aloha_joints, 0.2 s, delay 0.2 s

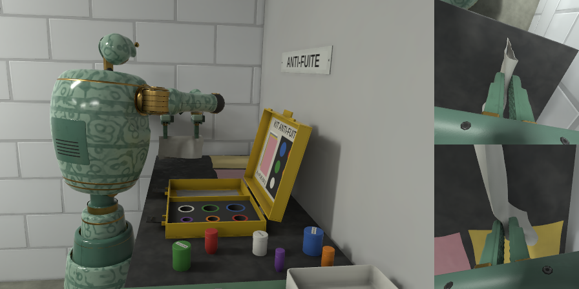R joints 92 25 -86 77 120 -111 140, 561 -138 968, 0 -1 -100, 78 62 -1, 8. L joints 95 11 -92 91 122 -107 62, 459 -5 969, 0 1 -100, 79 62 1, 8. Torso joints 323. Base. Camera -979 -1021 1328, 88 43 -22, 45 -90 2
[1.663, 0.189, -1.598, 1.585, 2.122, -1.872, 1.090, 0.08, 1.610, 0.432, -1.503, 1.349, 2.103, -1.938, 2.442, 0.08, 0.323, 0.000, 0.000, 0.000]

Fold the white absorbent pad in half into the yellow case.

[1.767, 0.185, -1.638, 1.711, 2.204, -1.828, 1.387, 0.04, 1.651, 0.427, -1.488, 1.409, 2.171, -2.004, 2.350, 0.04, 0.323, 0.000, 0.000, 0.000]
